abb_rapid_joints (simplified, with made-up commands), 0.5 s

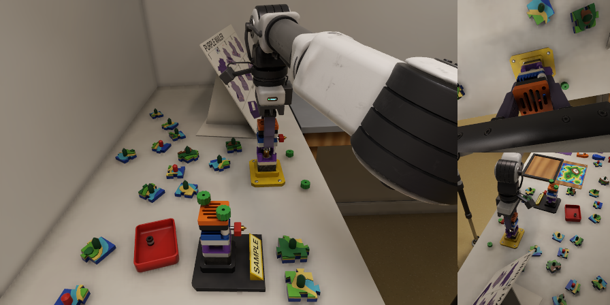R joints -13 109 83 99 71 94 -83, 629 -314 100, 1 -1 -100, -8 -100 1, 41. Torso joints 547. Base. Camera 740 219 386, -4 -86 -51, -100 8 -5
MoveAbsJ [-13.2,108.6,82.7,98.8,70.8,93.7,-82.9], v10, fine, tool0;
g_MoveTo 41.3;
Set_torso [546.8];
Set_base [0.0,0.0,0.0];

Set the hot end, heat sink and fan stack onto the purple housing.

MoveAbsJ [-13.1,108.5,83.0,98.7,71.0,93.5,-82.8], v10, fine, tool0;
g_MoveTo 31.8;
Set_base [0.1,0.0,0.0];
